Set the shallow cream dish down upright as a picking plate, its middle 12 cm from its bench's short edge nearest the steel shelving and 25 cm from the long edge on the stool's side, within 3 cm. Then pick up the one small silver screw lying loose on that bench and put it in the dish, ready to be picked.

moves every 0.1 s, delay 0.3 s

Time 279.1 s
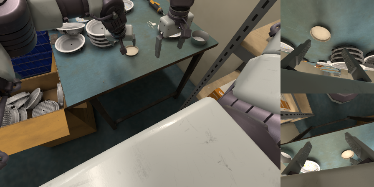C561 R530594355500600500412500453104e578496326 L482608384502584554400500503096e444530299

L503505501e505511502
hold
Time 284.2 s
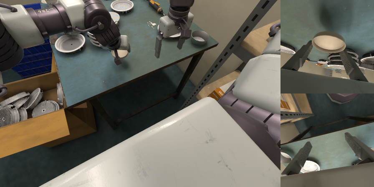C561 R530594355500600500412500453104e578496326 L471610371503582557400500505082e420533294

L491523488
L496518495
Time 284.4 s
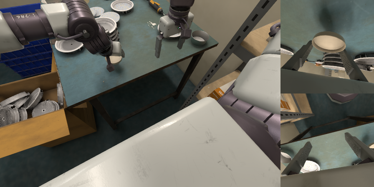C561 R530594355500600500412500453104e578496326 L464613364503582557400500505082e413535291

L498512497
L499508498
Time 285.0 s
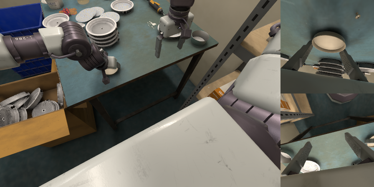C561 R530594355500600500412500453104e578496326 L461624360503582556400500505082e410542290

L500499499500500500511
hold
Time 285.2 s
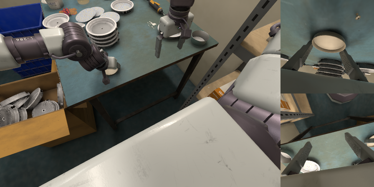C561 R530594355500600500412500453104e578496326 L461624360503582556400500505082e410542290

hold
L500499498
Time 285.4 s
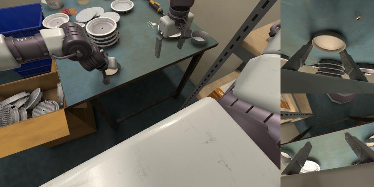C561 R530594355500600500412500453104e578496326 L461624360503582556400500505082e410542290

L500499498
L500492498e501493500
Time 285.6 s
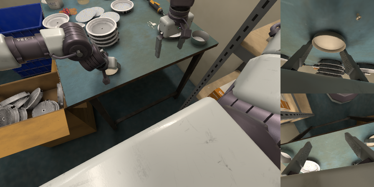C561 R530594355500600500412500453104e578496326 L461624360503583556400500505088e410542290

L500484497498500500460e503485500
R499499498 L498474493495500500460
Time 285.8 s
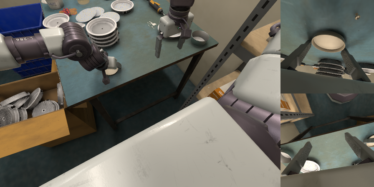C561 R530594355500600500412500453104e579496326 L461624360503582556400500505093e410542290

L497469487491500501460
L495473480486500501460
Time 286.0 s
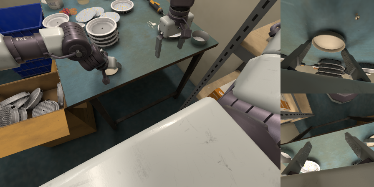C561 R530594355500600500412500453104e579496326 L461622360503583556400500506093e410539290

L494483474482500501460
L493493472480500501460
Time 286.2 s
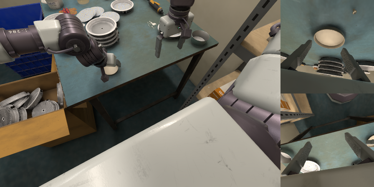C561 R530594355500600500412500453104e578495326 L460616358503585552400500506083e410533290

L493501472480500501460e513486503
L494508472481500501500e517487505
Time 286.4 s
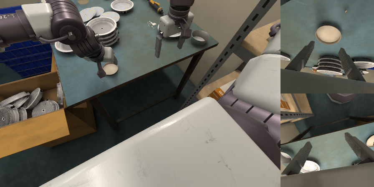C561 R530593355500600500412500453104e578495326 L459611354502591542400500506065e412528289

L494512473482500502500e516495506
L495517477484500501500e514503507
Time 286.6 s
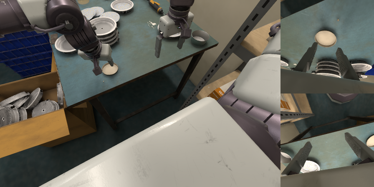C561 R530594355500600500412500453104e578495326 L458610348502596529400500506047e414526290

L495520481487500501500e512504506
L496518488493500500500e508506505
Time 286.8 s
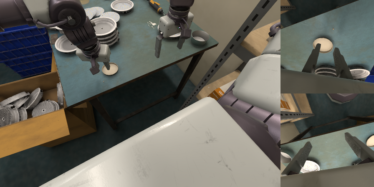C561 R530594355500600500412500453104e578496326 L457613342501599516400500506029e417524291

L498513493497500500500
L499506497
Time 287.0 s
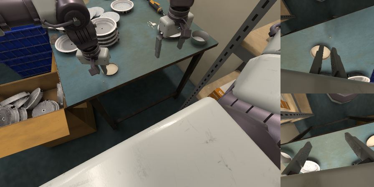C561 R530594355500600500412500453104e578496326 L456617338500600505400500506020e419525292

hold
L500500499
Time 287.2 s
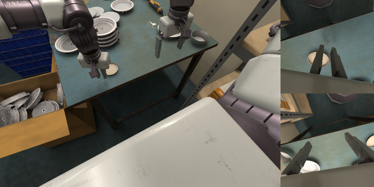C561 R530594355500600500412500453104e578496326 L455620336500600500400500506020e419526292

hold
hold
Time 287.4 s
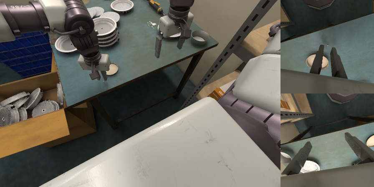C561 R530594355500600500412500453104e578496326 L455621336500600500400500506020e419526292

hold
L499504498
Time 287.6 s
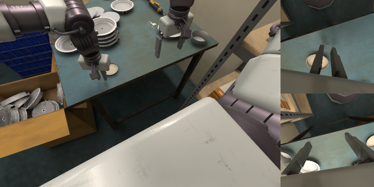C561 R530594355500600500412500453104e578496326 L455622336500600500400500506020e419527293

L499509498
L499512498
L499511499
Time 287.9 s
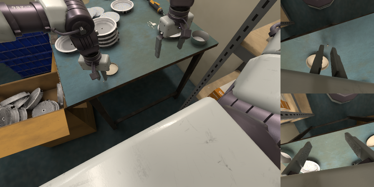C561 R530594355500600500412500453104e578496326 L455622336500600500400500506020e419527293

L499510499
L500508498
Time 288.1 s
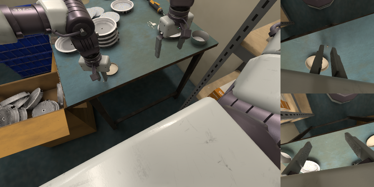C561 R530594355500600500412500453104e578496326 L455624336500600500400500506020e419529293

L500504498
hold
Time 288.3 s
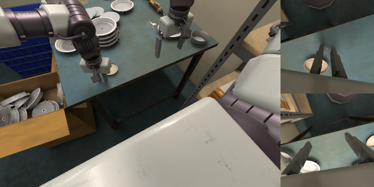C561 R530594355500600500412500453104e578496326 L455627336500600500400500506020e419531293

hold
L500499499500500500479
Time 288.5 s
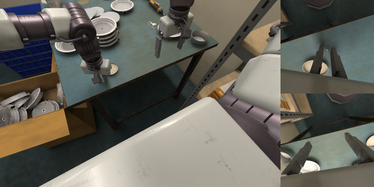C561 R530594355500600500412500453104e578496326 L455629335500600500400500506020e419532293

hold
hold
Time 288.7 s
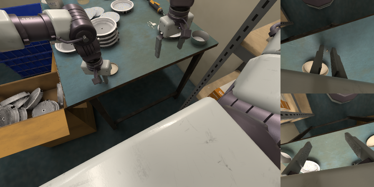C561 R530594355500600500412500453104e578496326 L455629336500600500400500506020e419532294

hold
hold
